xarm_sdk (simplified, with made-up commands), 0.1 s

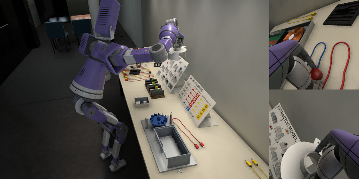R 542 -314 412, 1 0 -100, 99 16 1, 33, tips 15 14 124, 15 80 125, 7 45 63, -10 43 56. L 671 368 16, 0 0 -100, -95 -30 0, 18, tips 15 -24 124, 15 -70 125, 7 -43 74, -10 -40 66. Base. Camera -563 -1300 883, 49 72 -49, 80 -59 -6
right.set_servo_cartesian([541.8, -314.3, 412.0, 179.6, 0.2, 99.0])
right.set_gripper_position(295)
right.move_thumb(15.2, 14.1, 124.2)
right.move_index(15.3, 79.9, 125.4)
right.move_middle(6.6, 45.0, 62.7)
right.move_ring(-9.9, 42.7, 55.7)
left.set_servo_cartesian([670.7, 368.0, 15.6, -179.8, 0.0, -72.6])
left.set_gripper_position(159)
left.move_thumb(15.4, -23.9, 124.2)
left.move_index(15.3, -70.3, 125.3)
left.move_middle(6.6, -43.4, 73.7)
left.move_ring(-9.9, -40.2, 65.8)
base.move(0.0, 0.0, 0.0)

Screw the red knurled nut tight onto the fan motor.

right.set_servo_cartesian([542.0, -314.1, 412.7, 179.6, 0.2, 99.0])
right.set_gripper_position(160)
right.move_thumb(16.5, 32.1, 121.2)
right.move_index(17.2, 62.0, 122.5)
left.set_servo_cartesian([670.7, 368.1, 15.7, -179.8, 0.0, -72.6])
left.set_gripper_position(103)
left.move_thumb(15.5, -28.3, 124.2)
left.move_index(15.3, -64.5, 125.3)
left.move_middle(6.5, -43.8, 73.3)
left.move_ring(-9.9, -40.2, 65.9)
base.move(0.0, -0.2, 0.0)
